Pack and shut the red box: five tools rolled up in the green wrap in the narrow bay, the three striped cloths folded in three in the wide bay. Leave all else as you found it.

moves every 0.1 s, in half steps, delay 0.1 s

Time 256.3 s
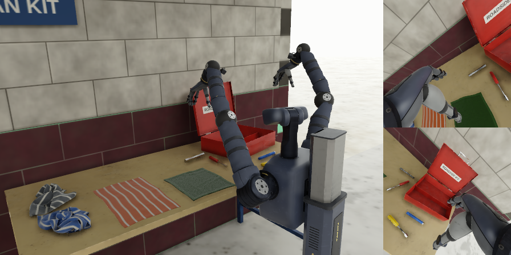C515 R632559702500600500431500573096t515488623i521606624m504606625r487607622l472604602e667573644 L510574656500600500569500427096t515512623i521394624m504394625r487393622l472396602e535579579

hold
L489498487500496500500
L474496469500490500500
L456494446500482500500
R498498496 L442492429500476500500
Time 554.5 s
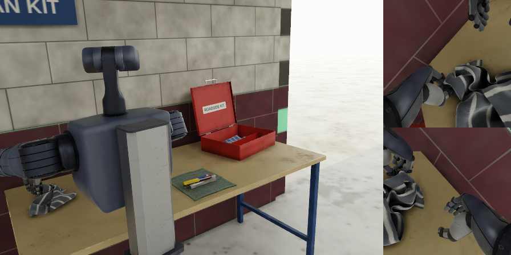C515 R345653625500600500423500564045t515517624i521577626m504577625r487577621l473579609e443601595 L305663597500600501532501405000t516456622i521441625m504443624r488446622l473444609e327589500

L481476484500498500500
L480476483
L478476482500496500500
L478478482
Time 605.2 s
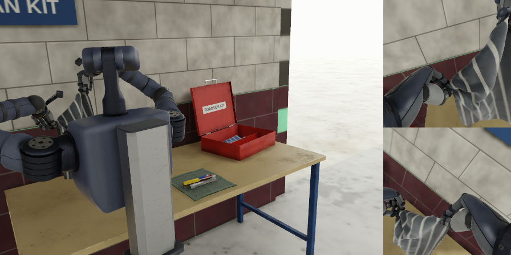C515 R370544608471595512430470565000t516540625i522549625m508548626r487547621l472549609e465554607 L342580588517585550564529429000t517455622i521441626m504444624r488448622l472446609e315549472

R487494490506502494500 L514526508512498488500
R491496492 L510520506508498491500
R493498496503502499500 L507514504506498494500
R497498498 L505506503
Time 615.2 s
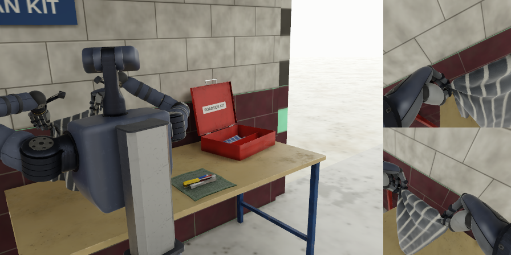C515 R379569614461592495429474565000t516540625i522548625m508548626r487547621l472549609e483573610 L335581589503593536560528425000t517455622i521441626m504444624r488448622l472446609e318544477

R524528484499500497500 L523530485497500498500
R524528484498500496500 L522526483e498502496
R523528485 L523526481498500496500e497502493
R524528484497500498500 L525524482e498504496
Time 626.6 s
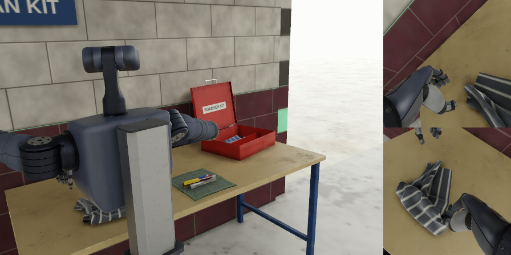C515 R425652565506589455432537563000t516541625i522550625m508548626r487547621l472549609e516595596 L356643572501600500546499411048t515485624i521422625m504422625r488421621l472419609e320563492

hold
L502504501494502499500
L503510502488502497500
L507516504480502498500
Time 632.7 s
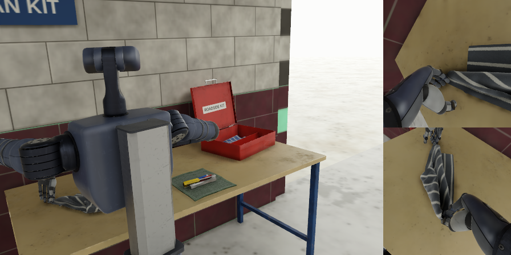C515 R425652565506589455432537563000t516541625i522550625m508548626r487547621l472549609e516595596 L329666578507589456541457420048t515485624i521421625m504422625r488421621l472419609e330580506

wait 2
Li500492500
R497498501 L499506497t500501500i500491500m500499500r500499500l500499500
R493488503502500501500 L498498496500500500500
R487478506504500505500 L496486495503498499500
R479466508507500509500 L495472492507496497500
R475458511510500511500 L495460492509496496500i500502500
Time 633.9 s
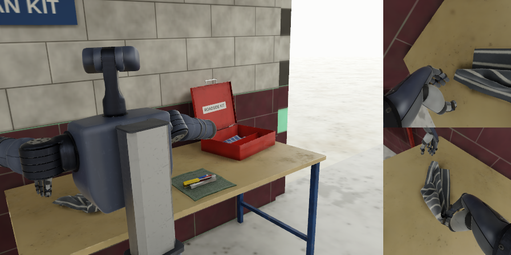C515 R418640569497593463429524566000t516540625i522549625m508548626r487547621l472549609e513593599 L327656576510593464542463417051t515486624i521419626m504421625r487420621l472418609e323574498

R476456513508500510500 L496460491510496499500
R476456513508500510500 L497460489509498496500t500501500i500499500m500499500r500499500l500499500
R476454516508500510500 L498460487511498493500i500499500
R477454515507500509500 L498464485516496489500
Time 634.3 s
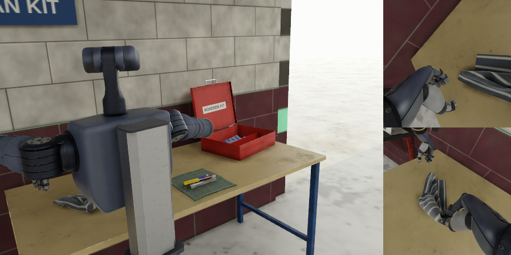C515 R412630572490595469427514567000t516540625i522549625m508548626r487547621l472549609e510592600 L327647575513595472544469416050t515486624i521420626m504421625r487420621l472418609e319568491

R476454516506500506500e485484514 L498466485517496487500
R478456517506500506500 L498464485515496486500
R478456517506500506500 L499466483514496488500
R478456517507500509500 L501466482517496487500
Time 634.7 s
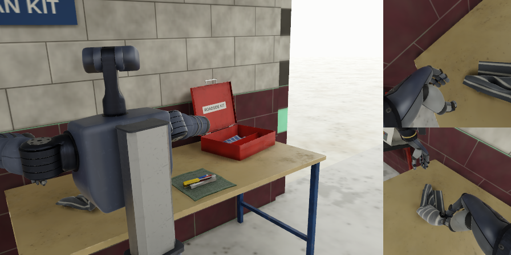C515 R407620576485595474427507568000t516540625i522549625m508548626r487547621l472549609e506589603 L326639572522596484544475414052t515486624i521420626m504420625r487420621l472417609e315567481

R478456517507500509500 L501468482517496487500
R478456517506500506500 L501468482515496486500
R478454517506500506500 L500468481515496486500e492496455
R476456516507500509500 L499468483517496487500
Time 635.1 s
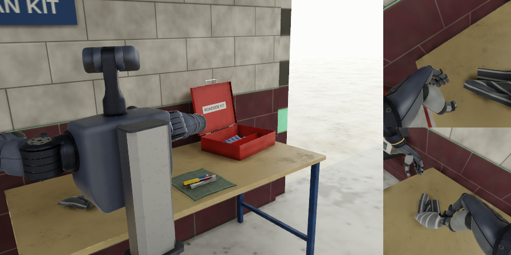C515 R402611580480596478427500568000t516540625i522549625m508548626r487547621l472549609e502587605 L327632569532595496544482412052t515486624i521420626m504420625r487420621l472417609e312567470

R478456517507500509500 L502468485517496487500
R479456516508500507500 L506472485515496486500t500501500i500499500m500499500r500499500l500499500
R481454517508500507500 L506472490514498485500
R481454517506500506500 L507476492514498485500m500499500r500499500
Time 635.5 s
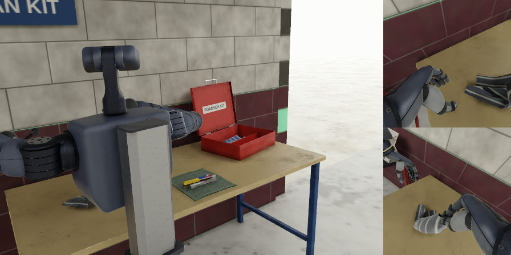C515 R397601584475595483427493568000t516540625i522549625m508548626r487547621l472549609e498584606 L328625566541591509546488412052t515487624i521419626m504420625r487419621l472417609e311567460

R484452516505500508500 L510476494514498485500
R485450517505500508500 L512480495512498484500
R486452515506500506500 L514480497513500482500
R487452513506500506500 L515480498513500482500
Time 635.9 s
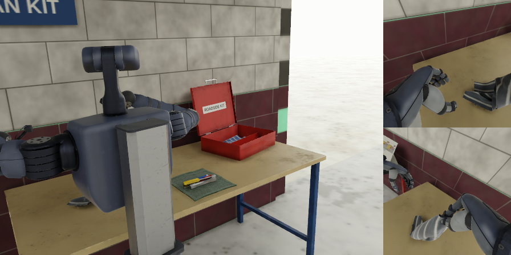C515 R393591588470595487427486567000t516540625i522549625m508548626r487547621l472549609e494581608 L330619565551584519546492412053t515487624i521419626m504419625r487419621l472416609e310569454

R486450515506500506500 L515482498513498482500
R488450516506500506500 L514480499513498482500
R487450513505500508500 L514480499512500484500
R487452513505500508500 L515482498514500485500
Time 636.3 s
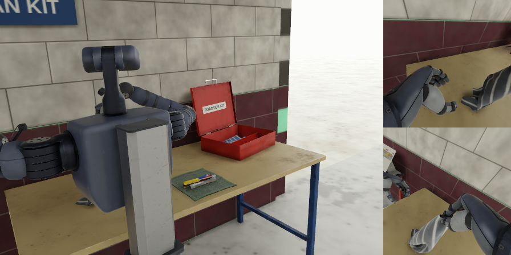C515 R390580591466594491428481566000t516540625i522549625m508548626r487547621l472549609e490577609 L334615565562574527546494411053t515487624i521419626m504419625r487419621l472416609e311572450

R488452516506500506500e485476502 L515482498515498483500
R486452515506500506500e487474502 L514482497513498482500e501510482
R488456512506500506500 L513482498512500484500
R491462511506500506500 L512484500510500487500
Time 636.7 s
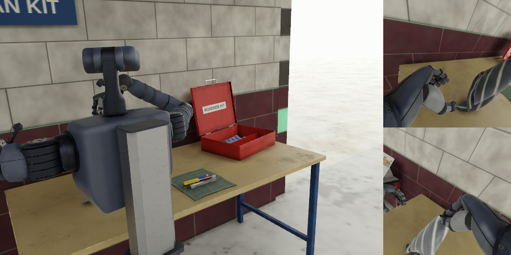C515 R387569595462592495429475565000t516540625i522549625m508548626r487547621l472549609e487573610 L337610565570563534546497411053t515487624i521419626m504419625r487419621l472416609e311575446

R494472510504500505500 L510490499506500490500
R496480507 L507492500504498493500
R496490502
L500500500501500498500
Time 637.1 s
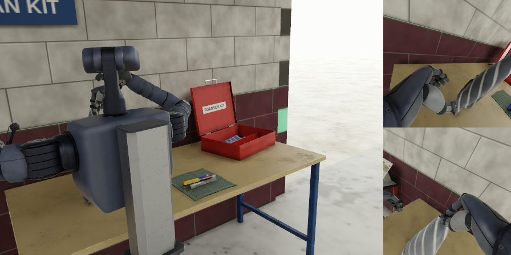C515 R385563597460591497429471564000t516540625i522549625m508548626r487547621l472549609e485570610 L340607565574555538546499411053t515487624i521419626m504419625r487419621l472416609e311577445

hold
hold
hold
hold
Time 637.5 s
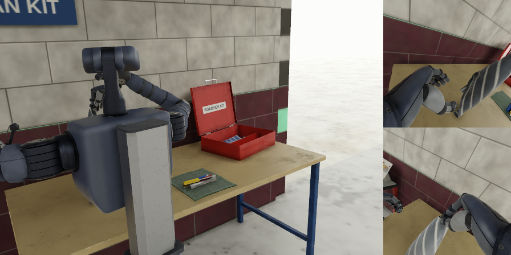C515 R385562597459591497429471564000t516540625i522549625m508548626r487547621l472549609e484570610 L339607565575555538546499411053t515487624i521419626m504419625r487419621l472416609e311577445

hold
hold
hold
hold
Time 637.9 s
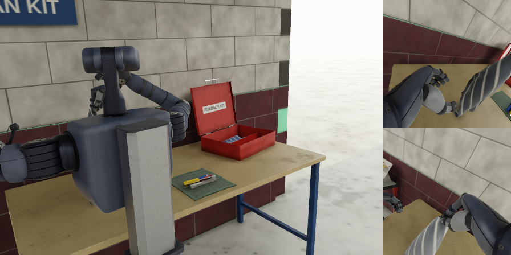C515 R385562597459591497429471564000t516540625i522549625m508548626r487547621l472549609e484570610 L340607565575555538546499411053t515487624i521419626m504419625r487419621l472416609e311577445

hold
hold
hold
hold
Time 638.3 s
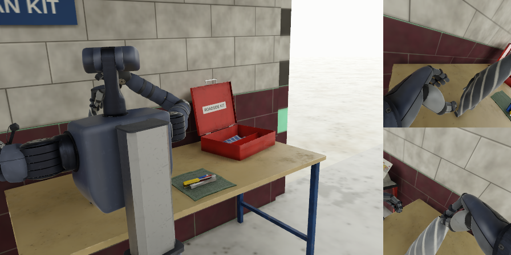C515 R385562597459591497429471564000t516540625i522549625m508548626r487547621l472549609e484570610 L340607565575555538546499411053t515487624i521419626m504419625r487419621l472416609e311577445

hold
hold
hold
hold
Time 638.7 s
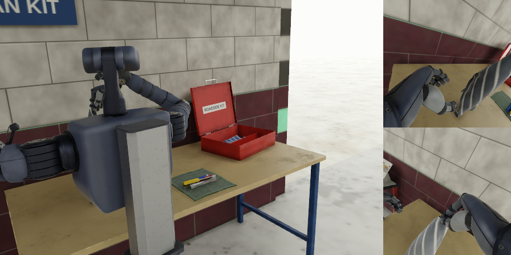C515 R385562597459591497429471564000t516540625i522549625m508548626r487547621l472549609e484570610 L340607565575555538546499411053t515487624i521419626m504419625r487419621l472416609e311577445

hold
hold
hold
hold
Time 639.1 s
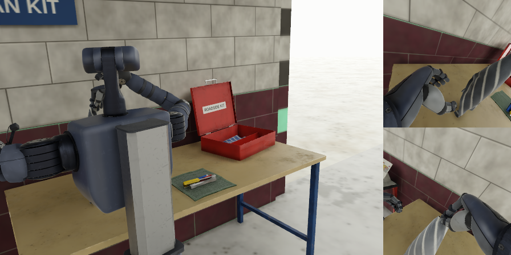C515 R385562597459591497429471564000t516540625i522549625m508548626r487547621l472549609e484570610 L340607565575555538546499411053t515487624i521419626m504419625r487419621l472416609e311577445

hold
hold
hold
R501498498500494500500
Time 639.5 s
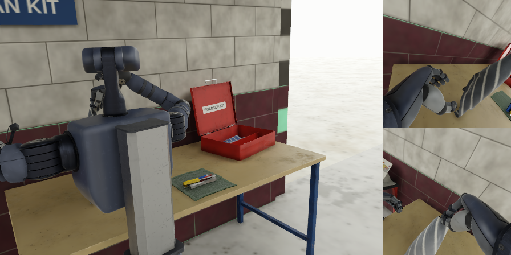C515 R385562597459591497429471564000t516540625i522549625m508548626r487547621l472549609e484570610 L340607565575555538546499411053t515487624i521419626m504419625r487419621l472416609e311577445

R501498498500486500500
R501500498502480501500
R501500498500474500500
R501500498499472502500
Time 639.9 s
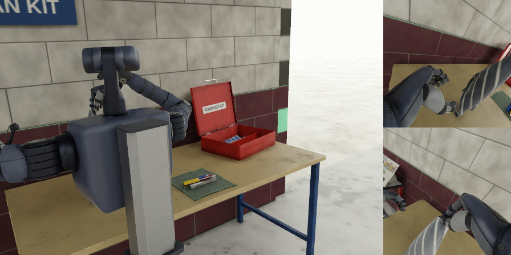C515 R385562597460591494424470558000t516540625i522549625m508548626r487547621l472549609e486571610 L339607565575555538546499411053t515487624i521419626m504419625r487419621l472416609e311577445

R501500498499474502500
R501500498500474500500
R501498498500472500500
R499498497500472500500
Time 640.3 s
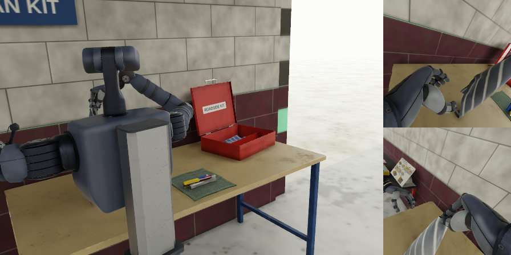C515 R385562596462591485414470541000t516540625i522549625m508548626r487547621l472549609e488574609 L340607565575555538546499411053t515487624i521419626m504419625r487419621l472416609e311577445

R499500497500474500500
R499500497500474500500
R501500498500474500500
R501500498500472500500
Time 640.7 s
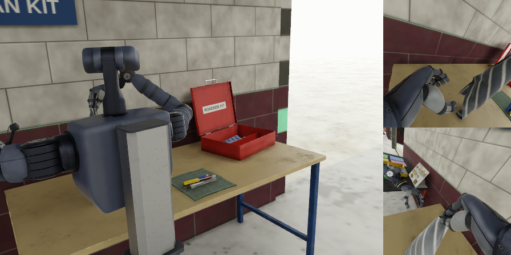C515 R385562595465591478407470523000t515540625i522549625m508548626r487547621l472549609e486576609 L340607565575555538546499411053t515487624i521419626m504419625r487419621l472416609e311577445

R499500497500472500500
R499500497500474500500
R499500497500474500500
R499500497500472500500
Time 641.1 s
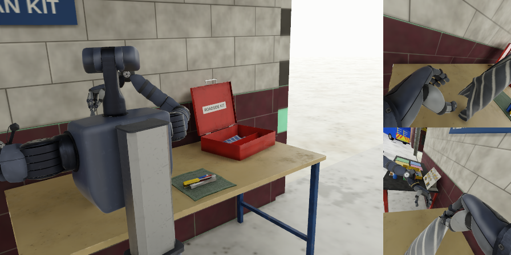C515 R385562594471591472405470503000t515541625i522549625m508549626r487547621l472549609e483578610 L340607565575555538546499411053t515487624i521419626m504419625r487419621l472416609e311577445

R499500497500472500500
R499500497500474500500
R499500497500474500500
R499498497500472500500
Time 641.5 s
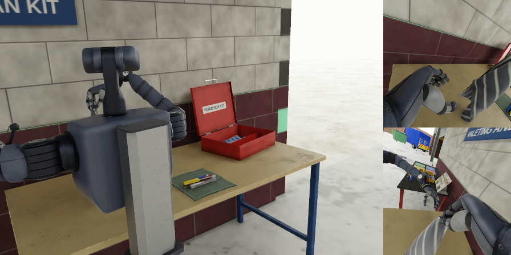C515 R386562594477591466406470484000t515541625i522548625m508549626r487547621l472549609e478579610 L340607565575555538546499411053t515487624i521419626m504419625r487419621l472416609e311577445

R499498497500472500500
R499500497500474500500
R499500495500474500500
R499500495501474498500e469488498
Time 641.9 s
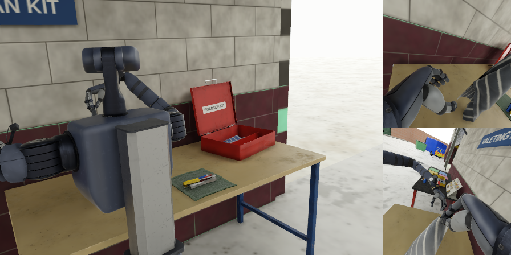C515 R386562593484591462411470465000t515541625i522549625m508549627r487547621l472549609e471579609 L339607565575555538546499411053t515487624i521419626m504419625r487419621l472416609e311577445

R499500497501474498500
R499500497500476500500
R499500497500478500500
R499498497500484500500
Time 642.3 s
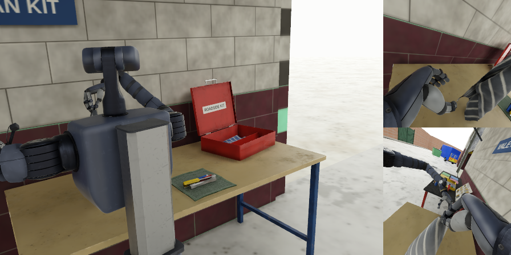C515 R386562592492591460420470449000t515541625i522548625m508549627r487547621l472549609e464577609 L339607565575555538546499411053t515487624i521419626m504419625r487419621l472416609e311577445

R501498498500490500500
R501500498500494500500
hold
R500500500
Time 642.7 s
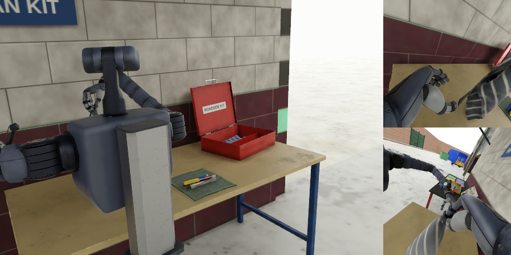C515 R386562592496591459425470441000t515541625i522548625m508549627r487547621l472549609e461576608 L339607565575555538546499411053t515487624i521419626m504419625r487419621l472416609e311577445

hold
hold
hold
hold
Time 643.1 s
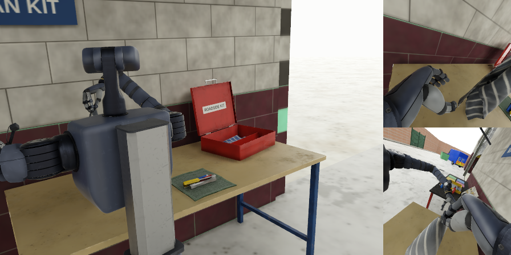C515 R386562592496591459425470441000t515541625i522548625m508549627r487547621l472549609e461576608 L339607565575555538546499411053t515487624i521419626m504419625r487419621l472416609e311577445

hold
hold
hold
hold
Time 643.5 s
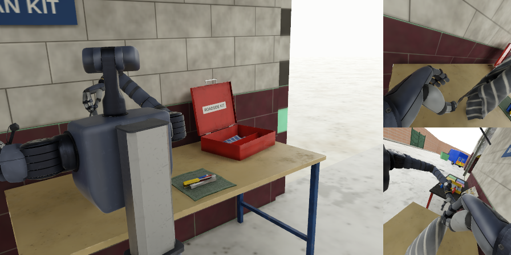C515 R386562592496591459425470441000t515541625i522548625m508549627r487547621l472549609e461576608 L340607565575555538546499411053t515487624i521419626m504419625r487419621l472416609e311577445

hold
hold
hold
hold
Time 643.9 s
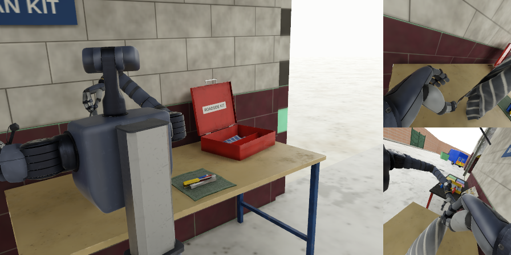C515 R386562592496591459425470441000t515541625i522548625m508549627r487547621l472549609e461576608 L340607565575555538546499411053t515487624i521419626m504419625r487419621l472416609e311577445

hold
hold
hold
hold
